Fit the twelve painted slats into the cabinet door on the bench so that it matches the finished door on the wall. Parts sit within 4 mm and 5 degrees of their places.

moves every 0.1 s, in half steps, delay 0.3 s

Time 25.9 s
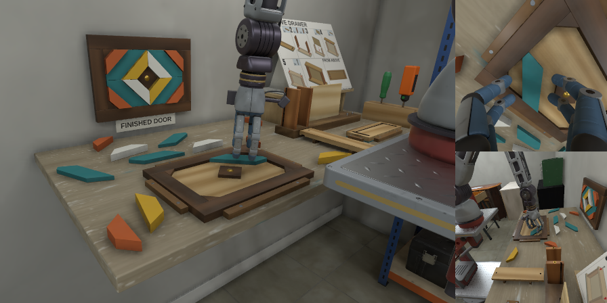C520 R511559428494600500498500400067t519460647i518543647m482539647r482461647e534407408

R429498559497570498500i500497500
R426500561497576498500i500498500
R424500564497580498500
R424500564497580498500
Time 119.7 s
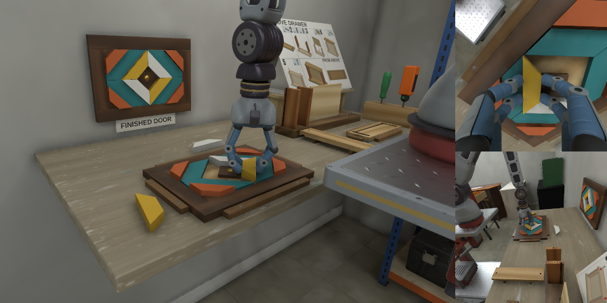C520 R514563408500600499400500502025t518482647i518523647m482521647r482479646e526407399

Rt500506498i500491498m500492498r500507498
Rt500501500i500499500m500499500r500501500
Rt500499500i500501500m500501500r500499500
hold
Rt500499500i500500499m500500499r500499500
Rt500499500i500501500m500501500r500499500
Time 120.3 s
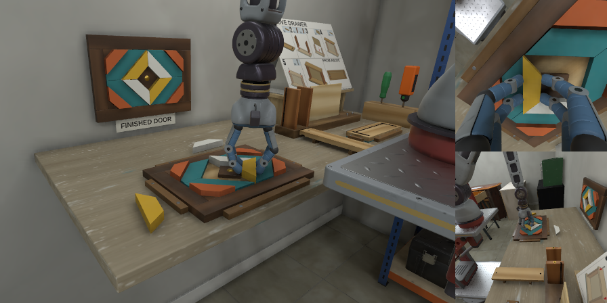C520 R514563408500600499400500502026t518481647i518524647m482521647r482479646e526407399

Rt500495500i500504500m500504500r500495500
Rt500493499i500504500m500504500
Ri500503500m500503500r500497500
Rt500498500i500500499m500500499
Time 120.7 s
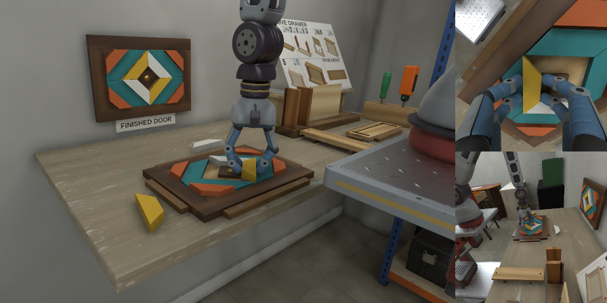C520 R514563408500600499400500502030t518480647i518525647m482523647r482477647e526407399

Ri500498500m500499500r500501500
Rt500501500i500497500
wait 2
R500494500t500498500i500501500m500502500r500499500
R500488500t500495500i500505500m500505500r500495500
R500478500t500492500i500509500m500509500r500492500
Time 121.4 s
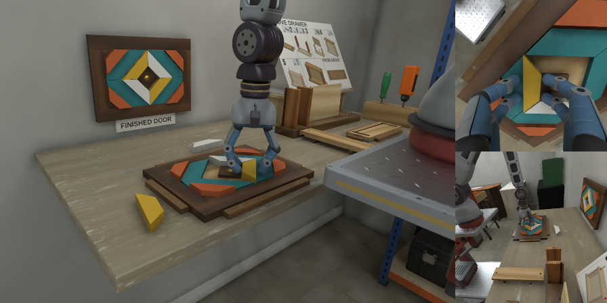C520 R514563408500600499400500502036t518474647i518526647m482525647r482474647e526407399

R498474496t500490500i500511500m500511500r500489500
R486472485500496500500t500492500i500509500r500491500
R467478469500490500500
R442486448500482500500
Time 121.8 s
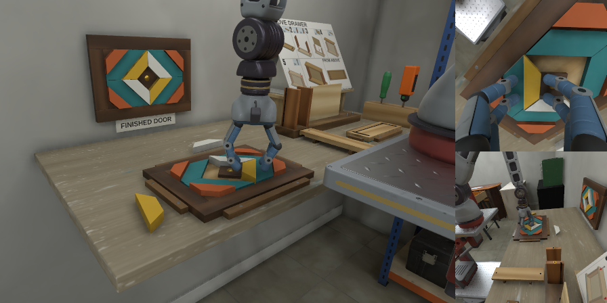C520 R514560408500600499400500502047t518468647i518531647m482531647r482469647e529404397

R422494427500476500500
R408500412500472500500
R400500405499468502500
R398500404499468502500
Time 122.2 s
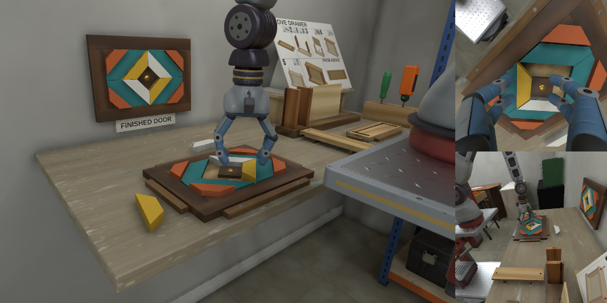C520 R506556400500600499400500494060t518462647i518538647m482537647r482462647e525402387

R398500404499468502500
R403506407500470500500
R411510414500474500500
R431514435499480502500
